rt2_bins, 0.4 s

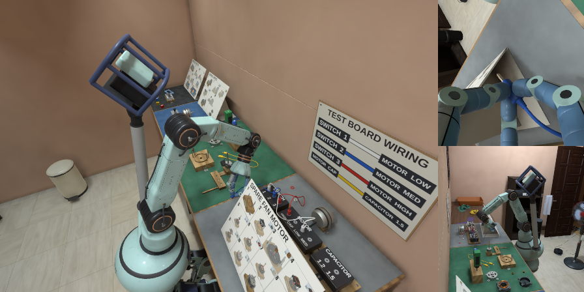R 298 12 127, -49 -43 -76, 77 20 -61, 7, tips 0 -9 143, 12 4 144, -12 4 144. Base. Camera 101 -639 899, 18 78 -59, 95 -29 -9

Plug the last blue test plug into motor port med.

0 169 121 169 101 74 67 255 128 127 129 128 128 128 128 128 128 128 128 128
